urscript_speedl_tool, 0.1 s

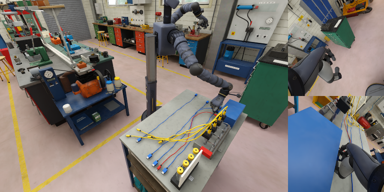R 568 780 815, 1 100 -1, -80 0 -60, 4, tips 16 36 106, 18 65 108, 6 45 63, -10 43 56, -22 41 51. L 566 261 1445, 0 100 0, -98 0 -19, 13, tips 17 -27 106, 17 -67 107, 6 -43 74, -10 -40 66, -21 -39 60. Base. Camera 807, -3 59 81, 100 4 0

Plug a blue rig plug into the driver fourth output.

speedl(in_tool([0.000, 0.000, 0.000, 0.00, 0.00, 0.00]), a=5) # right
rq_move(255) # right
set_thumb([0.000, 0.000, 0.000]) # right
set_index([0.000, 0.000, 0.000]) # right
set_middle([0.000, 0.000, 0.000]) # right
set_ring([0.000, 0.000, 0.000]) # right
set_little([0.000, 0.000, 0.000]) # right
speedl(in_tool([0.000, 0.000, 0.000, 0.00, 0.00, 0.00]), a=5) # left
rq_move(220) # left
set_thumb([0.000, 0.000, 0.000]) # left
set_index([0.000, 0.000, 0.000]) # left
set_middle([0.000, 0.000, 0.000]) # left
set_ring([0.000, 0.000, 0.000]) # left
set_little([0.000, 0.000, 0.000]) # left
set_base([0.000, 0.000, 0.00])
